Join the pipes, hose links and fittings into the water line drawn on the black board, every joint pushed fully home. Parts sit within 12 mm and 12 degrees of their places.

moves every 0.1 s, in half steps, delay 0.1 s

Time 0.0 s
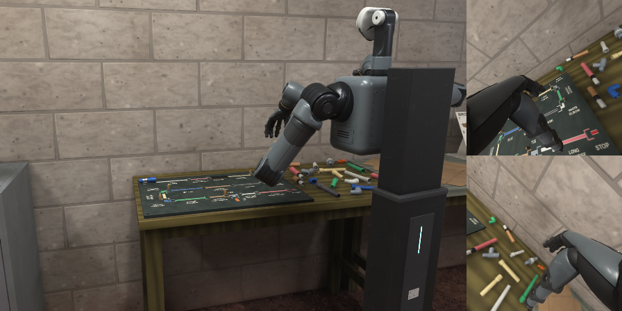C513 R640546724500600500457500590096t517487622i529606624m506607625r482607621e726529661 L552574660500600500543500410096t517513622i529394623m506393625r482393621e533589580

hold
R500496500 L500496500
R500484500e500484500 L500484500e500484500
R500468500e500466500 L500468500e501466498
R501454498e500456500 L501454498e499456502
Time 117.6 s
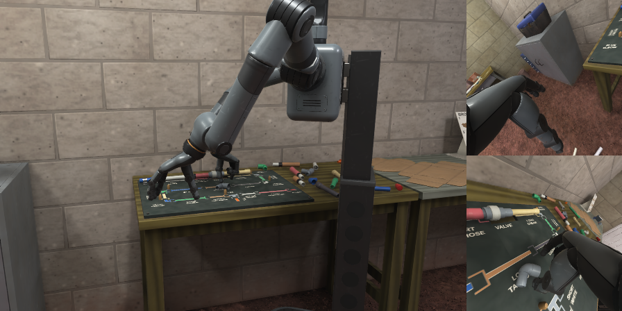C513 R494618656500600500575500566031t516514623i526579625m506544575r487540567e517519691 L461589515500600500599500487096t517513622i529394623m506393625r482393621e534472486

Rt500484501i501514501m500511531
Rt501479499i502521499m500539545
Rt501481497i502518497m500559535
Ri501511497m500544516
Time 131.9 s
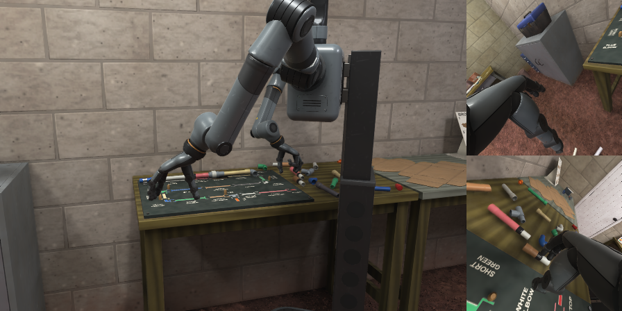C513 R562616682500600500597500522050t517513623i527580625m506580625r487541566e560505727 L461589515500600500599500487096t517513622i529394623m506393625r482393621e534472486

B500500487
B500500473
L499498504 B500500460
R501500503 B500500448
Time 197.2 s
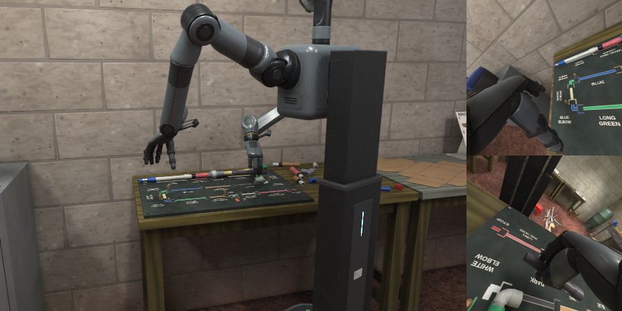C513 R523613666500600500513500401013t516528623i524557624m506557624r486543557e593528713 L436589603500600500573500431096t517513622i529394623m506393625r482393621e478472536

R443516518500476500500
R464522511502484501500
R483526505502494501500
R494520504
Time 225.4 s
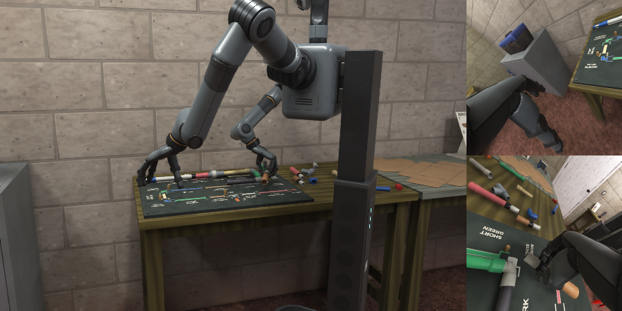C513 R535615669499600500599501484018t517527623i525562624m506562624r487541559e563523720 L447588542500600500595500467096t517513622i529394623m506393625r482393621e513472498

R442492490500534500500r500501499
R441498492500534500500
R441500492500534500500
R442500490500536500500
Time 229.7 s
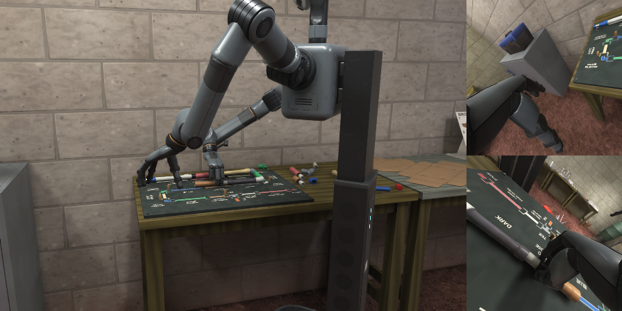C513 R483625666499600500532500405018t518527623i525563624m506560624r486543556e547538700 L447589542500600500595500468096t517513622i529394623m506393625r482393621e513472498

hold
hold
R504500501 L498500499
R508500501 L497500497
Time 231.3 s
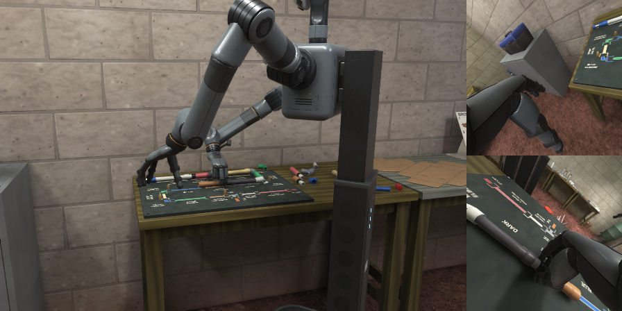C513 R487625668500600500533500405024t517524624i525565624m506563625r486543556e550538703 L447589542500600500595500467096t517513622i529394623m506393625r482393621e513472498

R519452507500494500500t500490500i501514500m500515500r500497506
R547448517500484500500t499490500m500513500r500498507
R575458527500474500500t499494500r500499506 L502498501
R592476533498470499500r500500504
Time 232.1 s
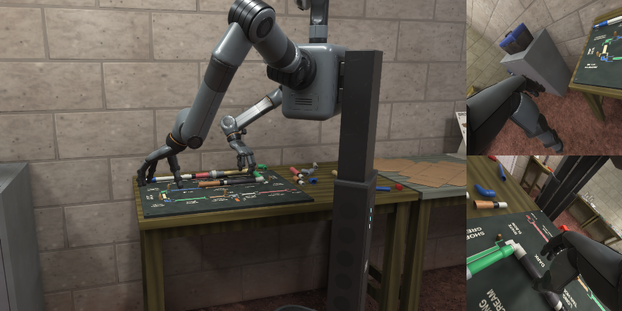C513 R516614678499600500562500421051t517513624i527580624m506580625r487540566e567527720 L447588542500600500595500467096t517513622i529394623m506393625r482393621e513472498

R604500535501466498500
R602500536501466498500
R600502535499466497500
R591506530499470497500
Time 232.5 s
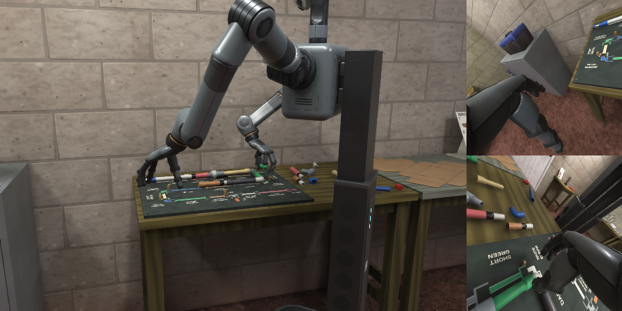C513 R538614686499600500580501440050t517513624i527580624m506580625r487540567e580521726 L447589542500600500595500467096t517513622i529394623m506393625r482393621e513472498

R574510524500476500500
R541508515500486500500
R511502504
R500500500
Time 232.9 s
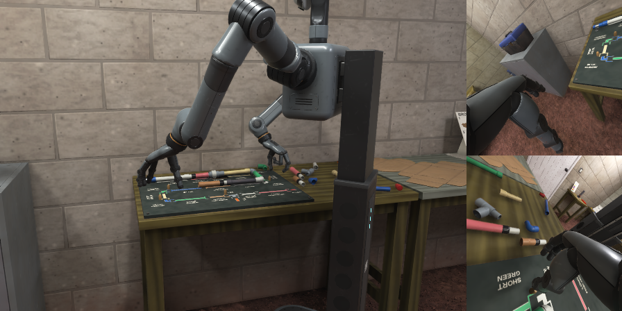C513 R551615691499600500588501453050t517514624i527580624m506580625r487540567e589516728 L447588542500600500595500467096t517513622i529394623m506393625r482393621e513472498

hold
B500500499
B500500495
B500500488
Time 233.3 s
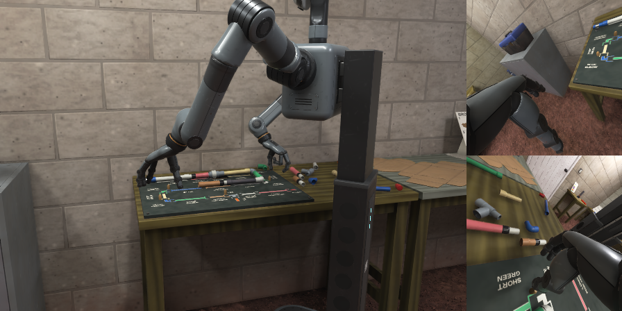C513 R551615690500600500588500453050t517514624i527580624m506580625r487540567e589516728 L447589542500600500595500467096t517513622i529394623m506393625r482393621e513472498

B500500479
L499500502 B500500470
R501500503 B500500462
B500500455
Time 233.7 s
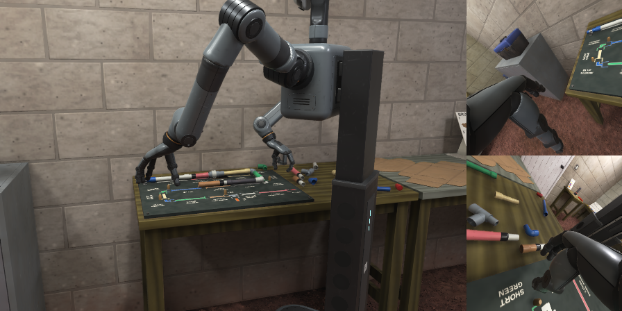C513 R558615692500600500584500446050t517514624i527580624m506580625r487540567e596516727 L443589552500600500592500461096t517513622i529394623m506393625r482393621e507472502

R502500501 B500500449
L501500503 B500500443
B500500437
R502500501 B500500432
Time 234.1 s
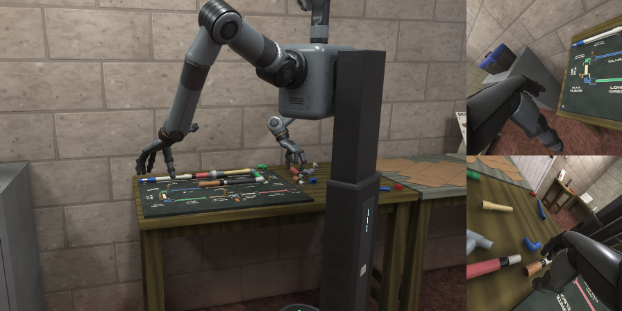C513 R574615696500600500575500433050t517514624i527580624m506580625r487540567e616516724 L437589576500600500584500446096t517513622i529394623m506393625r482393621e493472515

B500500427
B500500424
B500500420
B500500419
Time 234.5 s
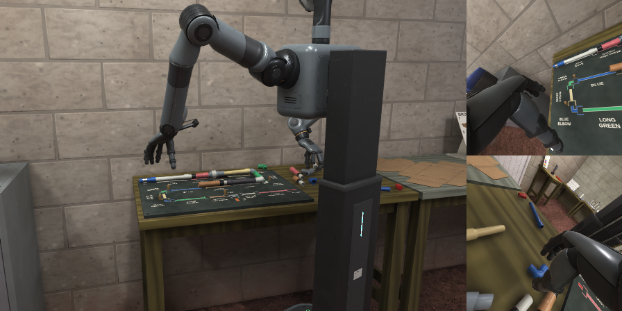C513 R596615696500600500558500418050t517514624i527580624m506580625r487540567e643516714 L436589609500600500570500429096t517513622i529394623m506393625r482393621e477472537

L500498500 B500500418
B500500418
B500500418
B500500420
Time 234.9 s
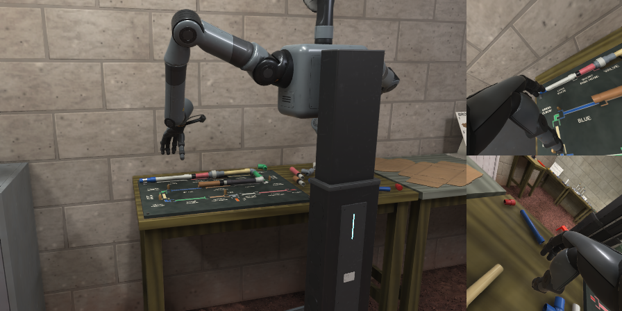C513 R620615690500600500536500407050t517514624i527580624m506580625r487540567e670516696 L444589646500600500551500414096t517513622i529394623m506393625r482393621e466472565

B500500423
B500500427
B500500431
B500500436
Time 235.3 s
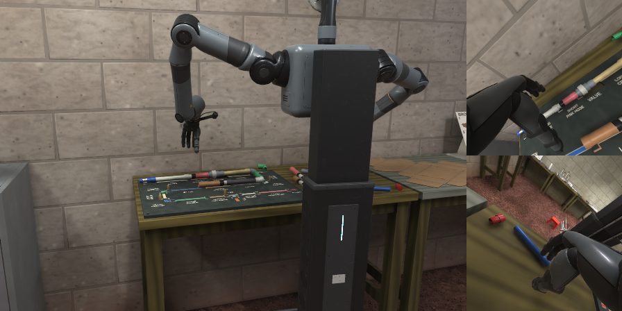C513 R640615680500600500513500401050t517514624i527580624m506580625r487540567e690516674 L459588677500600500529500404096t517513622i529394623m506393625r482393621e462472594

B500500442
B500500449
R498500499 B500500456
L499500497 B500500462
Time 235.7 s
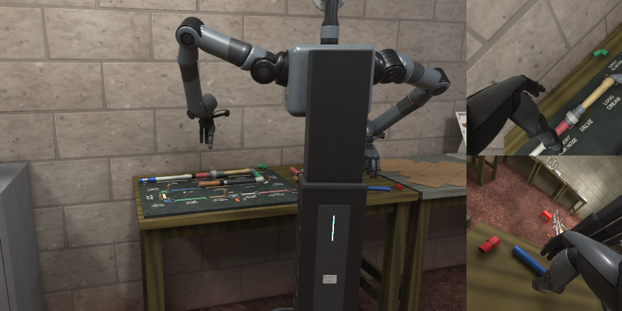C513 R653615669500600500496500400050t517514624i527580624m506580625r487540567e702516653 L474588698500600500512500401096t517513622i529394623m506393625r482393621e463472617

B500500471
L498500499 B500500479
B500500487
R497498501 L498500499
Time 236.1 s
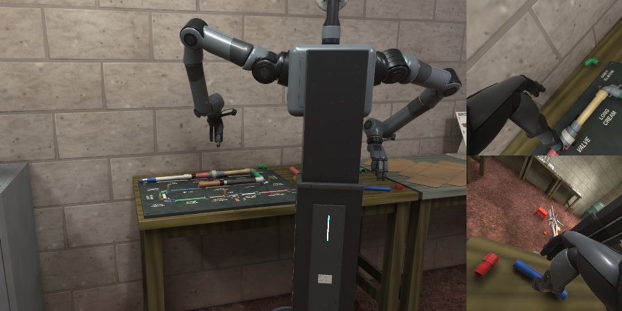C513 R659616663500600500488500401050t517514624i527580624m506580625r487540567e707516642 L483588706500600500504500400096t517513622i529394623m506393625r482393621e465472628

hold
hold
hold
hold
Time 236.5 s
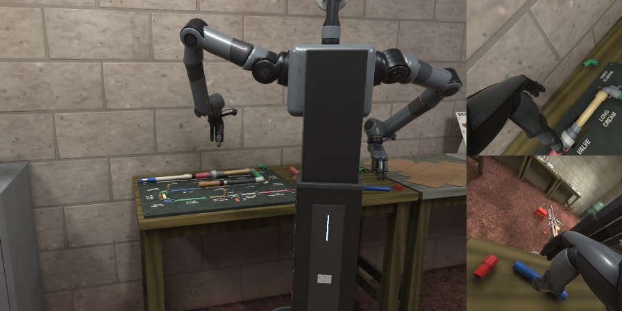C513 R659615663500600500487500401050t517514624i527580624m506580625r487540567e707516641 L483589707500600500504500400096t517513622i529394623m506393625r482393621e466472629

hold
R502518501t500505500i500495500m500495500
R504536501
R506548502t500505500i500495500m500495500
R503550503t500504500i500496500m500495500
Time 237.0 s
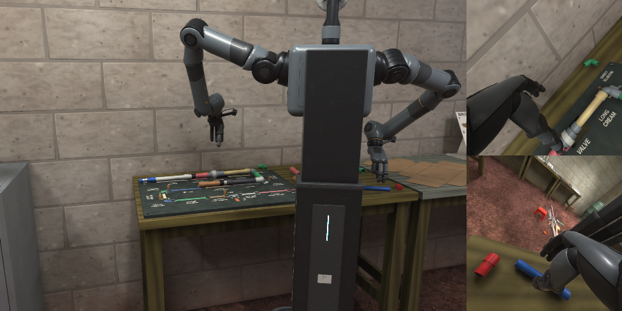C513 R659619663500600500487500401043t517517624i526576624m506576625r487540567e706518642 L483588706500600500504500400096t517513622i529394623m506393625r482393621e466472629

R502542501t500504500i500496500m500495500
R500530500t500505500i500496500m500495500
R500520500t500505500i500496500m500495500
R500510500t500505500i500496500m500495500
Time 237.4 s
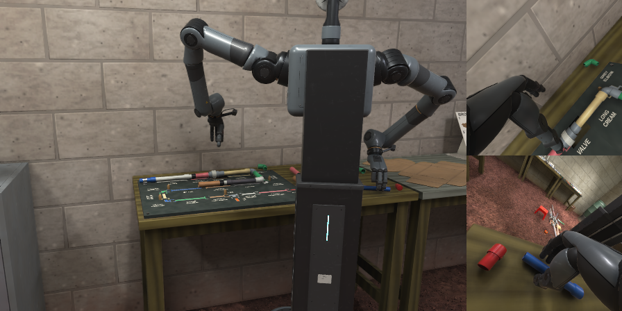C513 R660629663500600500487500401033t517522624i526571624m506570625r487540567e704524643 L483588707500600500504500400096t517513622i529394623m506393625r482393621e466472629

R501506498t500505500i500496500m500495500
Rt500506500i500496500m500495500
Ri500496500m500495500
Rt500508499i500496500m500495500
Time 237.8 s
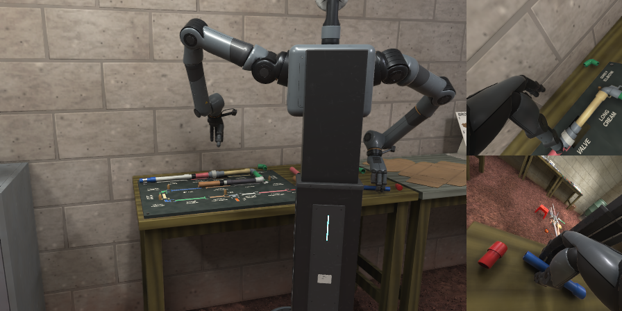C513 R660629664500600501487501401024t517525624i525566624m506564625r487540567e704524643 L483589706500600500504500400096t517513622i529394623m506393625r482393621e466472629

Rt500509499i500496500m500495500
Ri500496500m500494500
Rt500504499i500496500m500500499
Ri500495500
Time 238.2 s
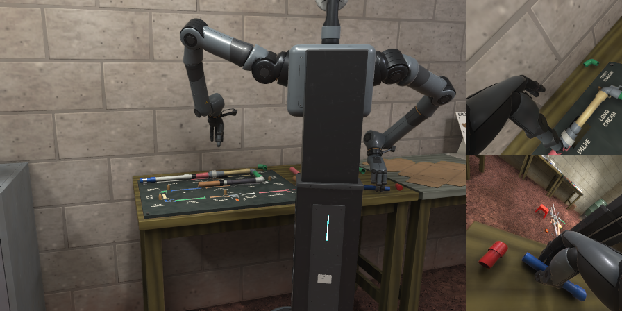C513 R660629664500600501487501401017t517527625i525561625m506560626r487540567e704524643 L483589706500600500504500400096t517513622i529394623m506393625r482393621e466472629

Rt500505499i500499500m500498499
Rt501517496i500495498m500491497r500500499
Rt503529491i499490496m500486495r500500497
Rt504538485i499486494m500484492
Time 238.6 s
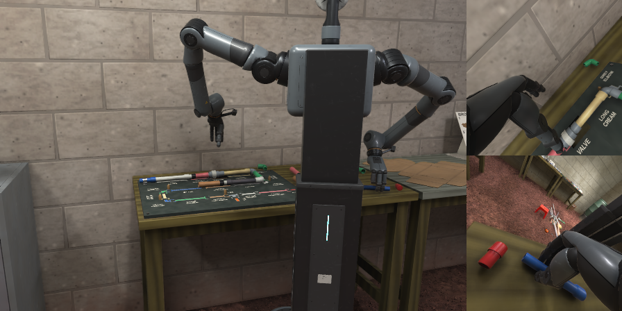C513 R660629664500600501487501401016t516526624i525559625m506559625r487540567e704524643 L483589706500600500504500400096t517513622i529394623m506393625r482393621e466472629

R499502496i499486494r500500497
R497482497m500484492r500500497
R492458504500504500500t505535486i499485494r500500497
R480442521500512500500r500500497
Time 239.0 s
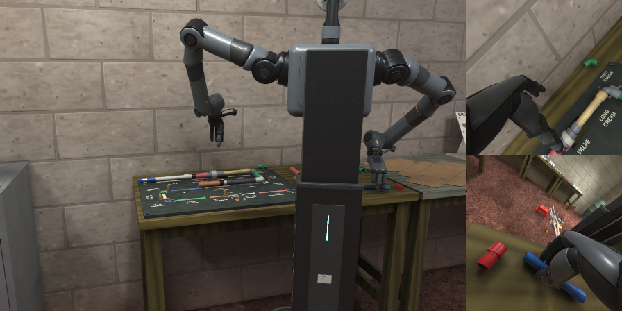C513 R659628663500600501487501401013t516529624i525559624m506558625r487540563e704524643 L483589707500600500504500400096t517513622i529394623m506393625r482393621e466472629

R465438532498520499500
R453448543498526499500r500501497
R445466546500530500500
R444482550500532500500
